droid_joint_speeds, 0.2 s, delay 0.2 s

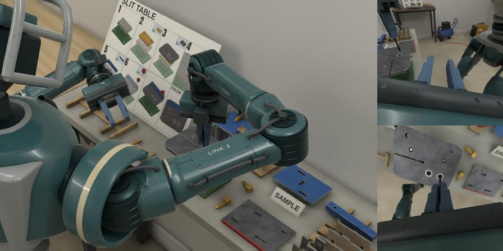R joints 100 41 -99 103 -83 85 -134, 456 -163 163, 0 0 -100, 27 -96 0, 4. L joints 42 24 -34 80 119 -100 90, 410 54 166, -54 -81 -23, -78 58 -23, 26. Torso joints 425. Base. Camera -498 -694 1070, 67 40 -62, 52 -86 0

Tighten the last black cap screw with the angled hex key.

[0.01, -0.01, -0.01, -0.01, 0.01, -0.02, 2.04, 1.00, 0.00, 0.00, 0.00, 0.00, 0.00, 0.00, 0.00, 0.76, 0.000, 0.000, 0.000, 0.00]
